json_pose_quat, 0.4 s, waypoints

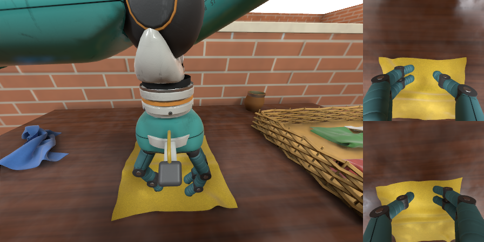R 539 20 58, 1 -1 -100, 3 -100 1, 37, tips 0 -28 146, 12 27 146, -12 26 146. L 337 14 57, 0 -1 -100, -4 100 -1, 37, tips 0 28 146, 12 -27 147, -12 -26 147. Base. Head 0 29. Camera 199 0 260, 88 0 -48, 0 -100 0
{"right": {"position": [0.539, 0.020, 0.058], "rotation": [0.005, 1.000, 0.016, 0.003], "gripper": 0.037, "thumb": [0.000, -0.028, 0.146], "index": [0.012, 0.027, 0.146], "middle": [-0.012, 0.026, 0.146]}, "left": {"position": [0.337, 0.014, 0.057], "rotation": [0.001, -0.018, 1.000, -0.006], "gripper": 0.037, "thumb": [0.000, 0.028, 0.146], "index": [0.012, -0.027, 0.147], "middle": [-0.012, -0.026, 0.147]}, "base": [0.000, 0.000, 0.000], "head": [-0.001, 0.500]}

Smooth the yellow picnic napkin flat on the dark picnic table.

{"right": {"position": [0.536, 0.031, 0.017], "rotation": [0.005, 0.999, 0.053, 0.001], "thumb": [0.000, -0.027, 0.145]}, "left": {"position": [0.337, 0.009, 0.017], "rotation": [0.000, -0.048, 0.999, -0.005], "thumb": [0.000, 0.027, 0.146], "index": [0.012, -0.026, 0.147], "middle": [-0.012, -0.026, 0.146]}}
